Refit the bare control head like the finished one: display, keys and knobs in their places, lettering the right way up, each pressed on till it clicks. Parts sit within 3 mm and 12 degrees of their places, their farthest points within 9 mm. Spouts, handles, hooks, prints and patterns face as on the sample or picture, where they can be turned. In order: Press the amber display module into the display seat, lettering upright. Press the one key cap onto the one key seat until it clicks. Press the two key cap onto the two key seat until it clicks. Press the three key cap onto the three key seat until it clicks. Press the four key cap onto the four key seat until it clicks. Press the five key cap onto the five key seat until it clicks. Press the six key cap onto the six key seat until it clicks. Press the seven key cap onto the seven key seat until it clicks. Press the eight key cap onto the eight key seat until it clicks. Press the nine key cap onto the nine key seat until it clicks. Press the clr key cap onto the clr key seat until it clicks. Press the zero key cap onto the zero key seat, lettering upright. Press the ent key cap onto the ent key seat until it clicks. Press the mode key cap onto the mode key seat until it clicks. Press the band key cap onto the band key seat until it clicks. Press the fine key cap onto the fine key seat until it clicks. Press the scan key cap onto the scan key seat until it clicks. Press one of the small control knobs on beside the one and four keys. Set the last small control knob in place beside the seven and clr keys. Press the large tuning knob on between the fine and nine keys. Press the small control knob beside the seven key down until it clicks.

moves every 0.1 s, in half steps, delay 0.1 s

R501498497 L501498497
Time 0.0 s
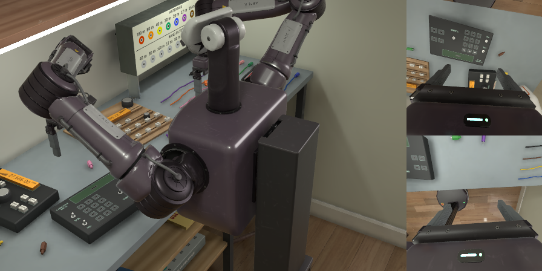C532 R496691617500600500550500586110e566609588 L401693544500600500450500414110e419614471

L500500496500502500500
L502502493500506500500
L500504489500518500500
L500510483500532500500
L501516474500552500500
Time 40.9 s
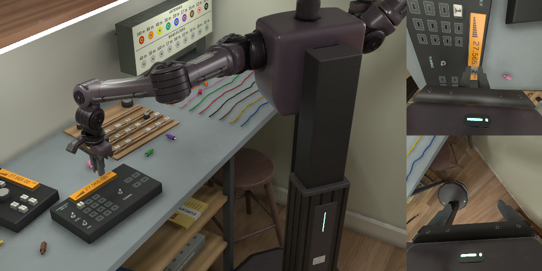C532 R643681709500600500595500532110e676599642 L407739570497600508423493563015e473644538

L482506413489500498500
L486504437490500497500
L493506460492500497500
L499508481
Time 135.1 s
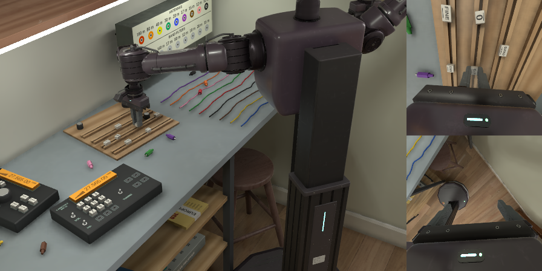C532 R643681709500600500595500532110e677599642 L426753671500600499423500564015e442660604

L500444483503500501500
L500446468504500500500
L496460446507500502500
L495472425510500503500
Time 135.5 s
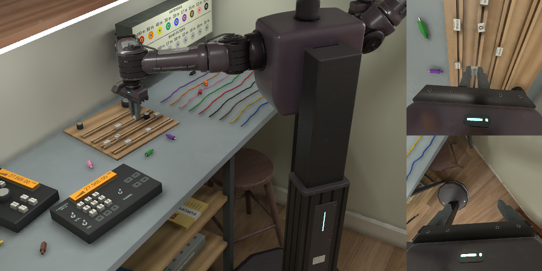C532 R643681709500600500595500532110e677599642 L426741666499600502423498564015e441656597

L493482402510500503500
L491488386510500503500
L491490377510500503500
L494490372507500502500
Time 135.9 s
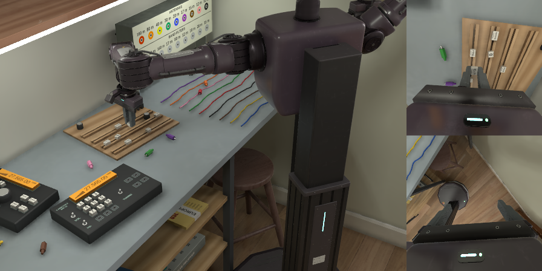C532 R643681709500600500595500532110e676599642 L423738643497599510423491564015e446651572

L493492370504498500500e568478397
L491494371504498500500
L491496371
L492496368
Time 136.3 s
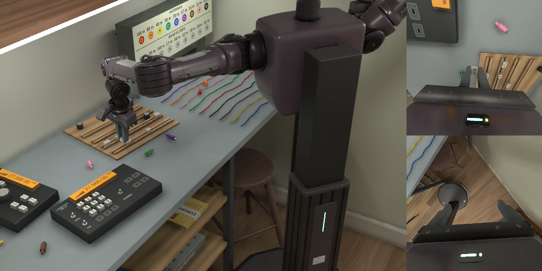C532 R643681709500600500595500532110e676599642 L421737614496599514423488562015e461645549

L492498368e568480448
L492500366e562486459
L490502367497498499500e552482469
L490504367496498500500e542480480
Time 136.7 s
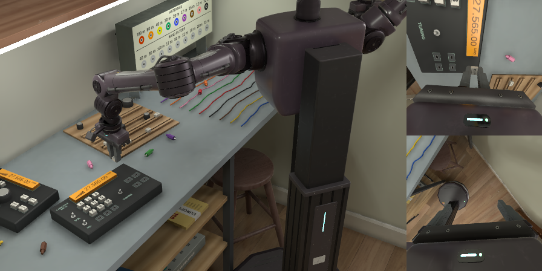C532 R643681709500600500595500532110e676599642 L418737585496599514423488562015e476640537

L492506368493500498500e528480489
L492506368490500497500e516482496
L492508372490500497500
L493510381489500498500
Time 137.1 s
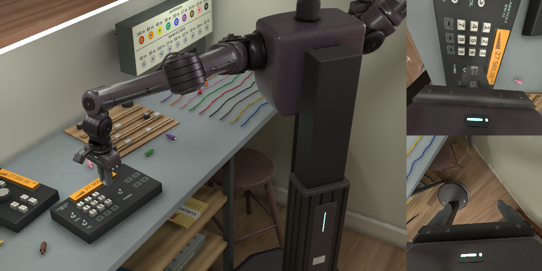C532 R643681709500600500595500532110e676599642 L416738556498600509422493563015e482636534

L495508397489500498500
L497506420490500497500
L500506444493498498500
L500508466496498500500
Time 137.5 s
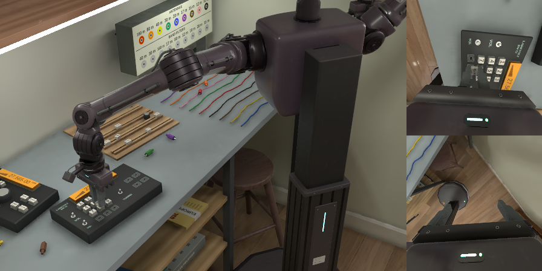C532 R643681709500600500595500532110e676599642 L415740536500600502422498563015e480634536

L500512483
L502514493
L502510499498500501500
hold
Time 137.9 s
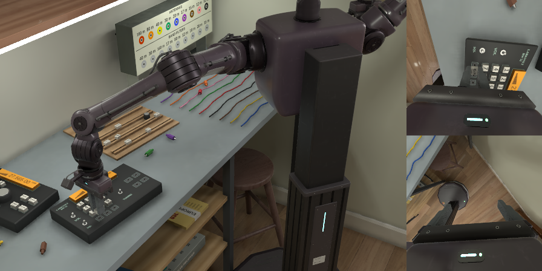C532 R643681709500600500595500532110e676599642 L414743531500600500422500562015e479635536

L502500499
hold
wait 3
L503498501
hold
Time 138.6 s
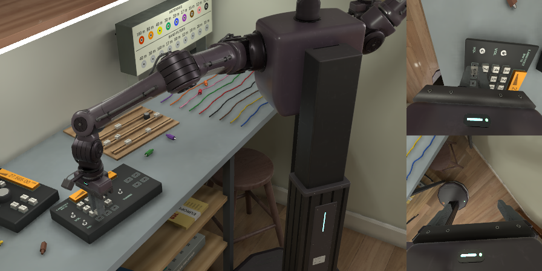C532 R643681709500600500595500532110e676599642 L414744531500600499422500563015e479635536

L503498501
hold
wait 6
L502500499500502500500
L500506500
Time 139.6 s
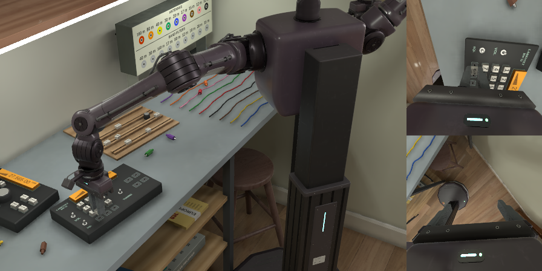C532 R643681709500600500595500532110e676599642 L414744531500600499422500563015e479635536

L500510500
L500512500
L503514501
L503514501
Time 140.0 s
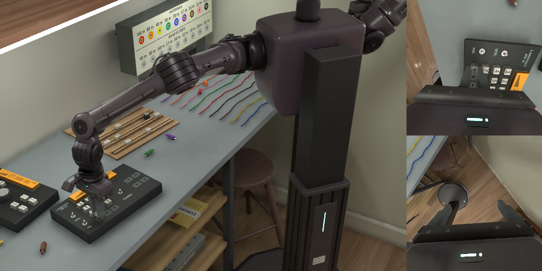C532 R643681709500600500595500532110e676599642 L414746531500600499422500563015e478636537

L502512499
L502512499e497512499
L502516499e500518496
L502516499e496514500
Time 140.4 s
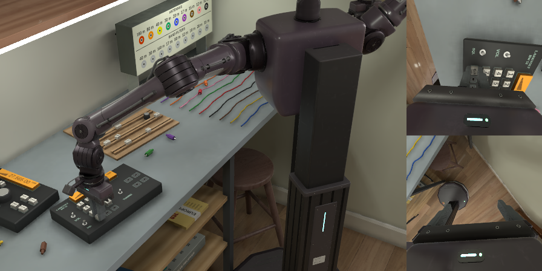C532 R643681709500600500595500532110e676599642 L414749532500600500422500563015e477639537

L502520499
L502522499
hold
hold
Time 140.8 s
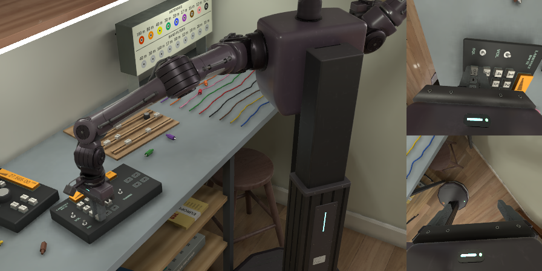C532 R644682709500600500595500532110e676599642 L414750532499600499422500563016e477640536

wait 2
L502512499
L502508499
L502504499500500500500
L502500499500500500510
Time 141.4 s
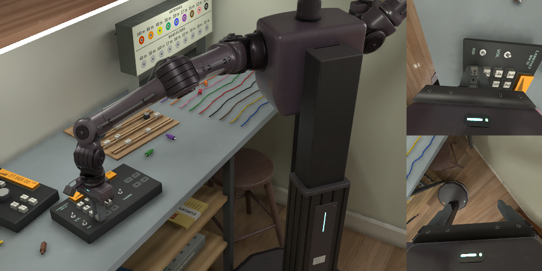C532 R643682709500600500595500532110e676599642 L414750532499600499422500563015e477640536

L502498499500500500505
hold
hold
hold
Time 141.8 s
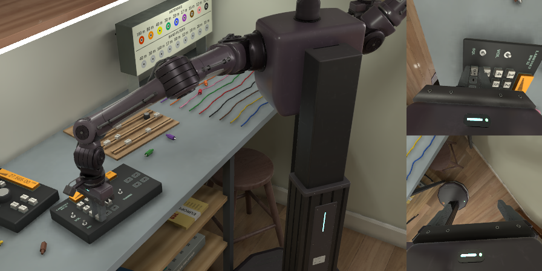C532 R643681709500600500595500532110e676599642 L415750531499600499422500563024e478639536

hold
hold
hold
hold
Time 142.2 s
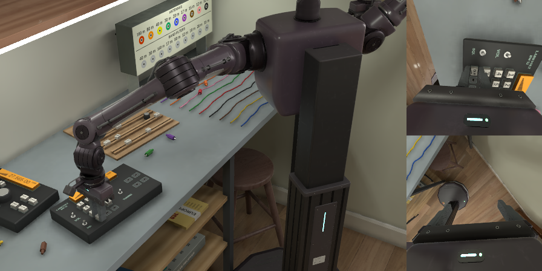C532 R643681709500600500595500532110e676599642 L414750532499600499422500563020e478639536

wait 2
L502494499
L502488499
L503480501
L502472506500504500503
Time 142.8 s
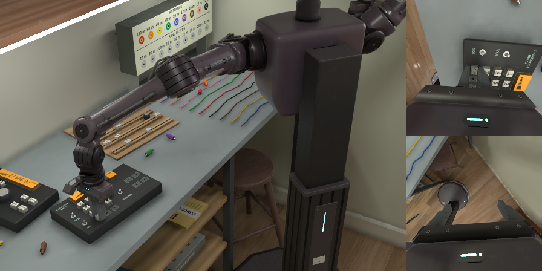C532 R643681709500600500595500532110e676599642 L414748531499600499422500563020e478638536

L501474519501516502500
L500482534503530503500
L499488558503548503500
L497488582503564503500
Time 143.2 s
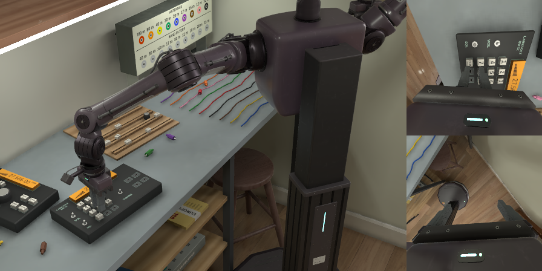C532 R643681709500600500595500532110e676599642 L414743537498600501434498575023e479635536

L495490605503574503500e486482514
L496490617502580506500e479486519
L495492626502584506500e471486524
L495492626501586504500e461490532
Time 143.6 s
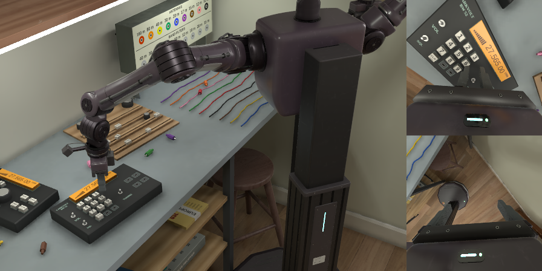C532 R643681709500600500595500532110e676599642 L413741561496600504488495599023e476630540

L495494626500584504500e456496536
L497498625498584505500e453502539
L497498625498584505500
L496500624498584505500
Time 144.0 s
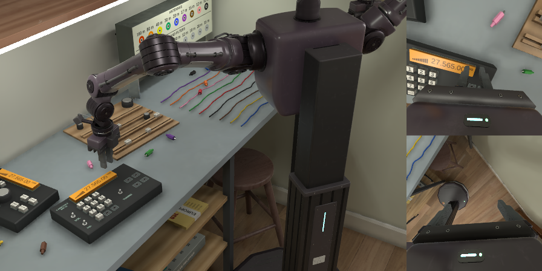C532 R643681709500600500595500532110e676599642 L412740586496600506544497590023e466629548

L496500624497584503500
L496502624495584504500
L497506625494584502500e444556566
L496506624494584502500e447572574
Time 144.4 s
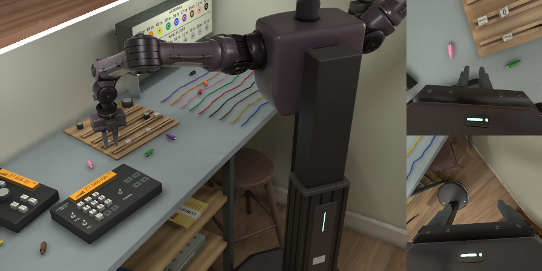C532 R643681709500600500595500532110e676599642 L411741618497600505593501536023e454634561

L497506615494582500500e455578577
L499508603494578500500
L500512584496568500500
L499518560497554499500
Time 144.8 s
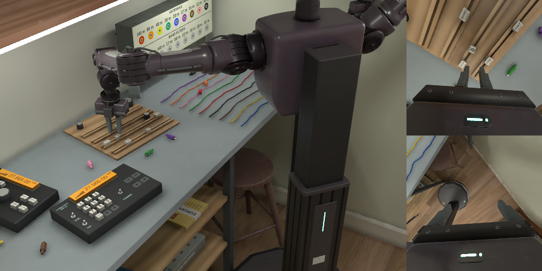C532 R642681709500600500595500532110e676599642 L410743641499600502598502482023e444651578

L499520537497534499500
L501520519498518501500
L503514507500508500500
L502506499
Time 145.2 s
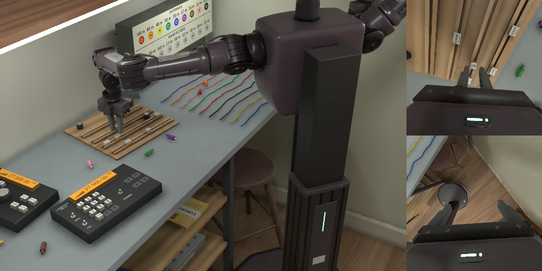C532 R643681709500600500595500532110e677599642 L410748651500600500589500454023e442660588

hold
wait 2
L502500499
L502504499501500502500
L502514499
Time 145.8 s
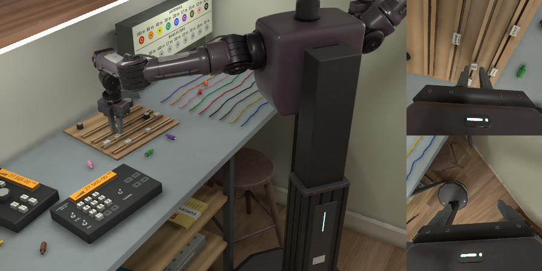C532 R643681709500600500595500532110e676599642 L409749651500600500589500454023e442660589

L501520497
L502522499
L502518499
L501510497
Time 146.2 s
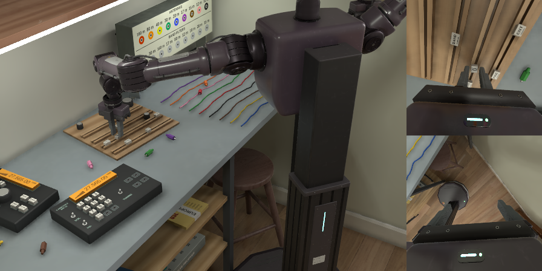C532 R643681709500600500595500532110e676599642 L409752651500600500589500454023e442662589

L501502497
hold
L504498499500500500477
hold
L502498499
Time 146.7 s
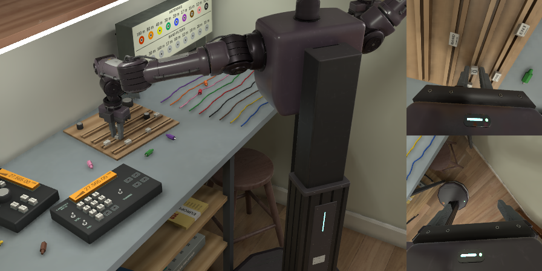C532 R643681709500600500595500532110e676599642 L409755651500600500589500454023e442662590

hold
hold
hold
L502492499
L502486499
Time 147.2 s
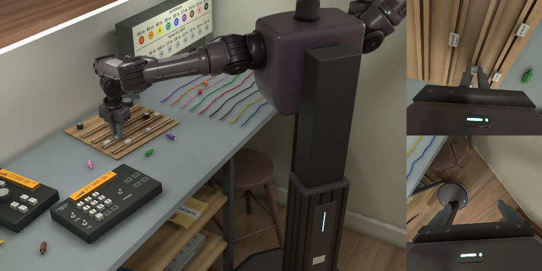C532 R643681709500600500595500532110e676599642 L409755651500600500589500454015e442662590

L503468497
L503452492501494502500
L505444479503482501500
L505446464505468502500
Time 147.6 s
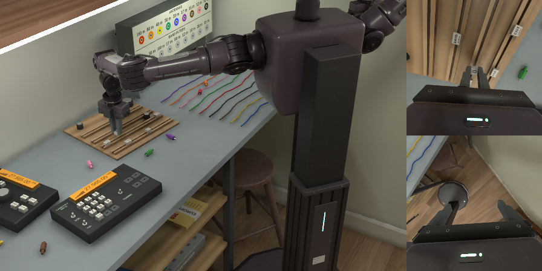C532 R642681709500600500595500532110e676599642 L409750651499600500589501454015e442660588

L505458440510450503500
L507472418514434503500
L510482398515422501500e544414413
L513486384515414499500e555426415
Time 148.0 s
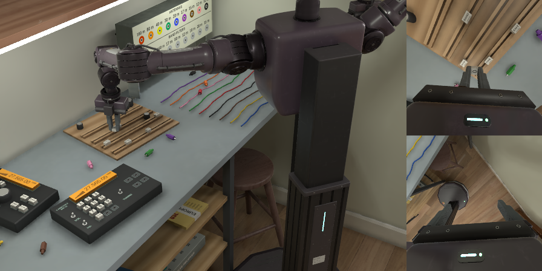C532 R643681709500600500595500532110e676599642 L410740641496600505599504484015e446644573

L514490379513412495500e562440421
L514492375512414493500e566452427
L512494375512414491500e567466434
L512496375509412490500e564478443
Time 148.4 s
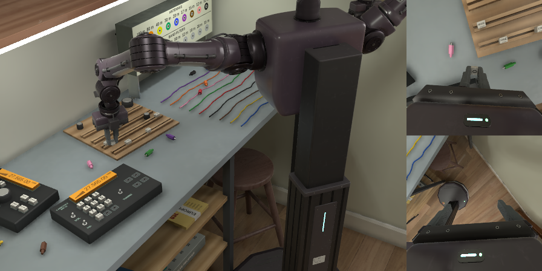C532 R643681709500600500595500532110e676599642 L412738615493599512588501548015e460630554

L514498375506412489500e564488448
L513500373506414487500e559496454
L515502372503414486500e550500464
L515504372499414485500e542502471
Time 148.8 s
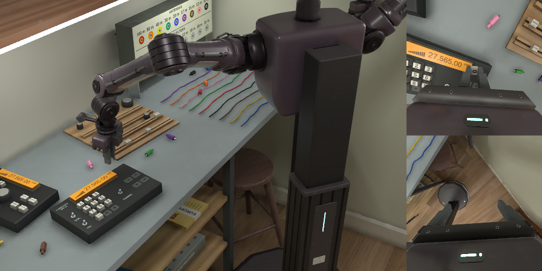C532 R643681709500600500595500532110e676599642 L415737584492599514530489595015e474627542

L513506373497414486500e534508476
L513508377495414487500e528514479
L515508387493418488500
L512508401492426490500
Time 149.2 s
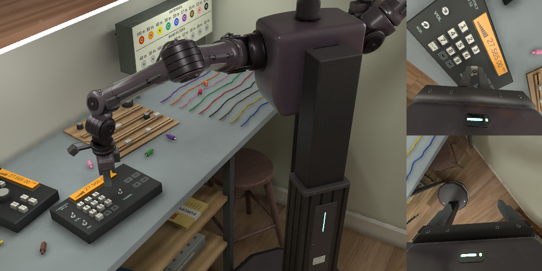C532 R643681709500600500595500532110e676599642 L417739555496600508463491593015e482629536

L510506425491440493500
L507506450492458495500
L504510473495476498500
L502514489497490499500
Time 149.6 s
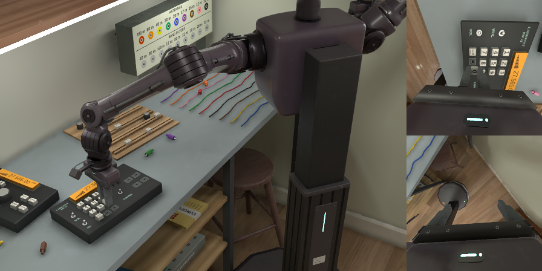C532 R643681709500600500595500532110e676599642 L419741538500600501425499566015e483632535

L501512497
L502506499
L502502499
hold
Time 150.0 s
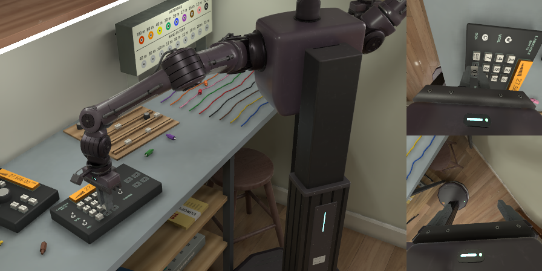C532 R643681709500600500595500532110e676599642 L419744537501600500422500563015e482633535

hold
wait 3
L501498502
hold
L499502503
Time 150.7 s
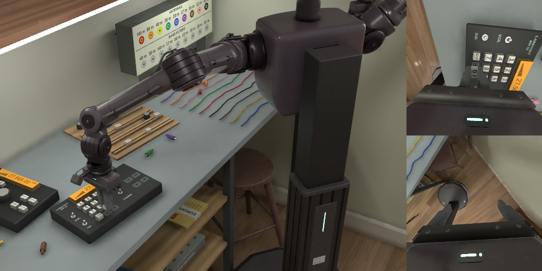C532 R643681709500600500595500532110e676599642 L419744537500600500422500563015e482633535

L499504503
L501510502
L501516502
L502514499
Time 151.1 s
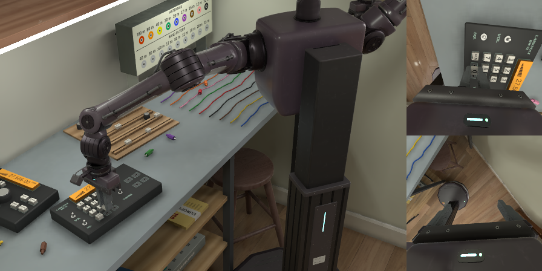C532 R643681709500600500595500532110e676599642 L419745538500600500422500563015e481634535

L502510499
L502512499
L502516499
L502518499
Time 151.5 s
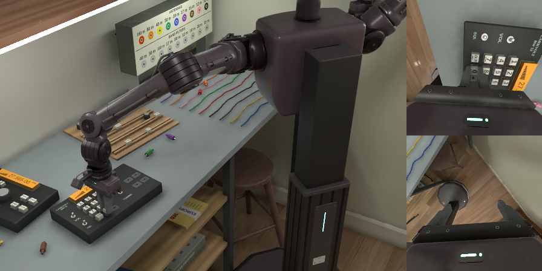C532 R643681709500600500595500532110e676599642 L419748538501600500422500563015e480636535

L502518499
L500520500
L500522500
hold
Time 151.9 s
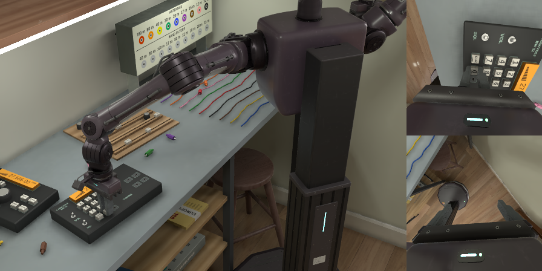C532 R644682709500600500595500532110e676599642 L419749537499600500422500563015e479637536

hold
hold
hold
L502512499500500500500e503508497
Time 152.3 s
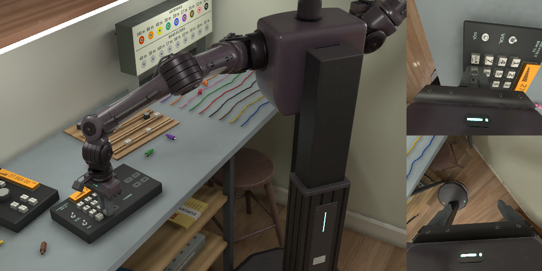C532 R643682709500600500595500532110e676599642 L419750537500600500422500563015e479637536

L502508499e505508496
L502504499
L502500499500500500510
L502500499500500500505
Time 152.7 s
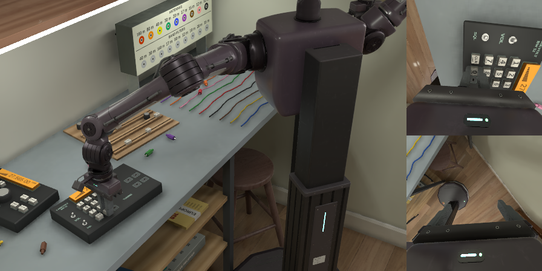C532 R643681709500600500595500532110e676600642 L419750537500600500422500563015e480637535

hold
hold
hold
hold
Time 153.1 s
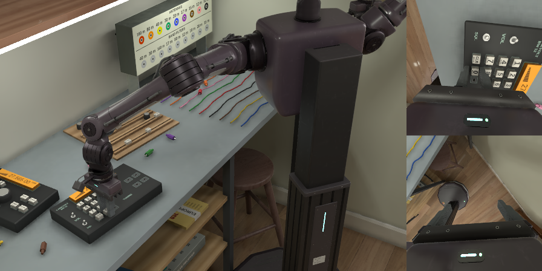C532 R643681709500600500595500532110e676599642 L419750537500600500422500563020e480637535

hold
L502498499
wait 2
L502494499
L502488499
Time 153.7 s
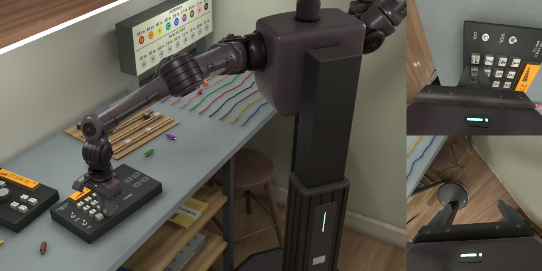C532 R643681709500600500595500532110e676599642 L419750537500600500422500563020e480637535

L503478503
L503470507500500500503
L504472522503500501500
L509478540504500500500
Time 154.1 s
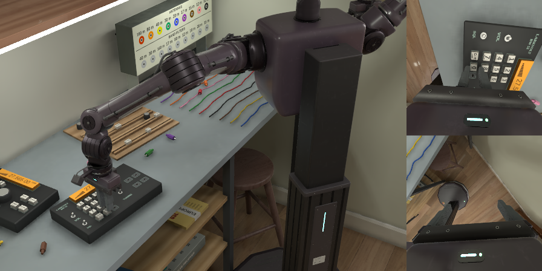C532 R643681709500600500595500532110e676599642 L419746538500600500422500563020e482635535

L512484564507500502500
L512488587507500502500
L515490608507500502500e500514496
L519492621506500500500
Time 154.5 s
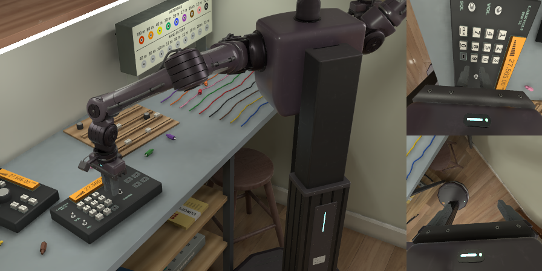C532 R643681709500600500595500532110e676599642 L421742552499600504422496563023e484633534

L518492626504502500500
L517492628504502500500
L519494628504500500500e461522517
L519496628e451530523
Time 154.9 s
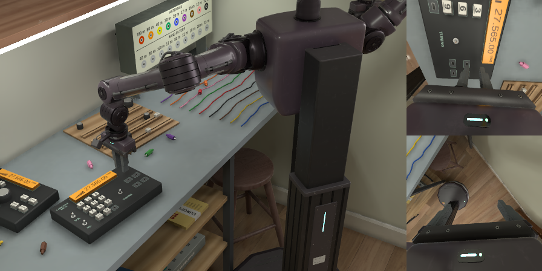C532 R643681709500600500595500532110e676599642 L426740583498600508423494563023e479636536

L518498626
L518500626
L519502623
L520504625498502501500
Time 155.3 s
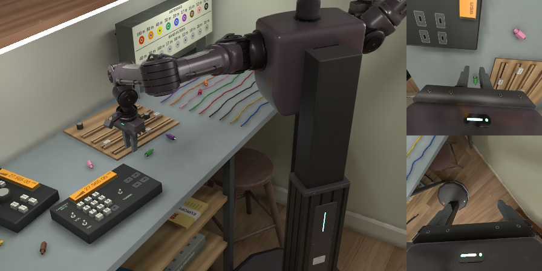C532 R643681709500600500595500532110e676599642 L430740612498600509423493563023e466642545

L520504625497502499500
L519506623496500500500
L519508617496500500500
L518508609495500498500
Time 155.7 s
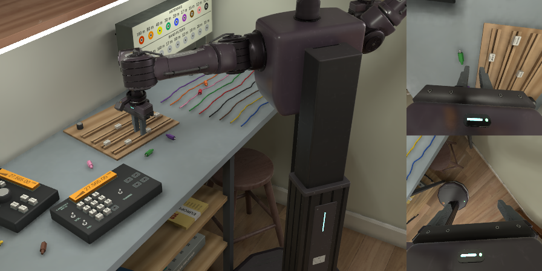C532 R643681709500600500595500532110e676599642 L434742640499600506423495564023e450648565

L516510592493500498500
L513514574494500500500
L510522548
L506526528498500501500
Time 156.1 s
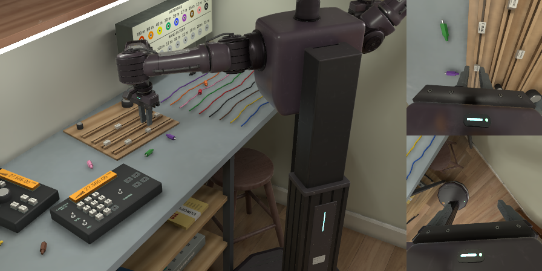C532 R643681709500600500595500532110e677599642 L437744658500600501423499564023e442655587

L504518509
L503510501
hold
hold
